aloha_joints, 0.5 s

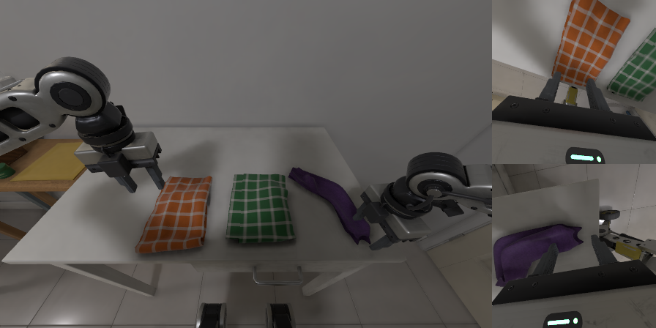R joints 74 82 -92 133 -104 79 -43, 295 -304 184, 0 0 -100, -100 -8 0, 64. L joints 74 59 -63 126 91 -106 75, 347 223 303, 0 0 -100, 16 -99 0, 49. Torso joints 376. Base. Head 0 45. Camera 121 0 593, 71 0 -71, 0 -100 0
[1.288, 1.026, -1.091, 2.206, 1.592, -1.845, 1.311, 0.45, 1.299, 1.431, -1.610, 2.319, -1.810, 1.377, -0.742, 0.58, 0.376, 0.000, 0.000, 0.000, 0.001, 0.783]

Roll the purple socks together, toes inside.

[1.289, 1.022, -1.092, 2.203, 1.591, -1.847, 1.312, 0.45, 1.222, 1.397, -1.654, 2.274, -1.906, 1.289, -0.728, 0.43, 0.375, 0.000, 0.000, 0.000, 0.002, 0.781]
